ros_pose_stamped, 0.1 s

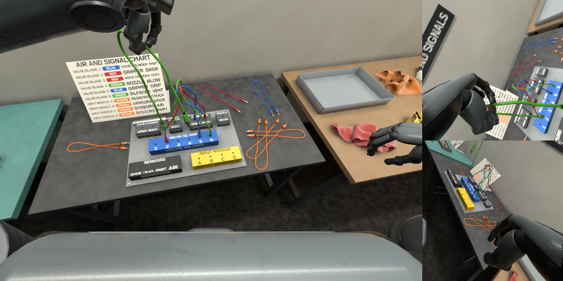R 332 -470 310, 0 -1 -100, 76 65 0, 24, tips 17 26 124, 25 67 125, 6 67 125, -14 68 121. L 479 143 525, 8 32 -94, -98 21 -1, 0, tips 18 -37 108, 24 -53 109, 6 -45 63, -14 -43 57. Base. Head 0 57. Camera 120 0 715, 54 0 -84, 0 -100 0
right_pose: {position: {x: 0.3316, y: -0.4696, z: 0.3101}, orientation: {x: 0.420, y: 0.908, z: -0.002, w: 0.003}}
right_gripper: {position: 0.0245}
right_thumb: {thumb_x: 0.0166, thumb_y: 0.0262, thumb_z: 0.1235}
right_index: {index_x: 0.0253, index_y: 0.0669, index_z: 0.1248}
right_middle: {middle_x: 0.0056, middle_y: 0.0674, middle_z: 0.1249}
right_ring: {ring_x: -0.0145, ring_y: 0.0679, ring_z: 0.1208}
left_pose: {position: {x: 0.4787, y: 0.1435, z: 0.5246}, orientation: {x: -0.619, y: 0.767, z: 0.103, w: 0.134}}
left_gripper: {position: 0.0000}
left_thumb: {thumb_x: 0.0177, thumb_y: -0.0369, thumb_z: 0.1084}
left_index: {index_x: 0.0244, index_y: -0.0526, index_z: 0.1093}
left_middle: {middle_x: 0.0056, middle_y: -0.0454, middle_z: 0.0632}
left_ring: {ring_x: -0.0136, ring_y: -0.0430, ring_z: 0.0566}
base: {forward: 0.0000, left: 0.0000, turn_left: 0.000}
head: {pan: -0.001, tilt: 0.999}

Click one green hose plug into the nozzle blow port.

right_pose: {position: {x: 0.3315, y: -0.4694, z: 0.3103}, orientation: {x: 0.420, y: 0.908, z: -0.002, w: 0.003}}
right_gripper: {position: 0.0246}
right_thumb: {thumb_x: 0.0166, thumb_y: 0.0261, thumb_z: 0.1235}
right_index: {index_x: 0.0254, index_y: 0.0669, index_z: 0.1249}
right_ring: {ring_x: -0.0149, ring_y: 0.0686, ring_z: 0.1208}
left_pose: {position: {x: 0.4705, y: 0.0974, z: 0.5135}, orientation: {x: -0.649, y: 0.742, z: 0.108, w: 0.130}}
left_gripper: {position: 0.0003}
left_thumb: {thumb_x: 0.0181, thumb_y: -0.0444, thumb_z: 0.1050}
left_index: {index_x: 0.0240, index_y: -0.0465, index_z: 0.1060}
left_middle: {middle_x: 0.0056, middle_y: -0.0455, middle_z: 0.0631}
left_ring: {ring_x: -0.0134, ring_y: -0.0424, ring_z: 0.0562}
base: {forward: 0.0001, left: 0.0000, turn_left: 0.000}
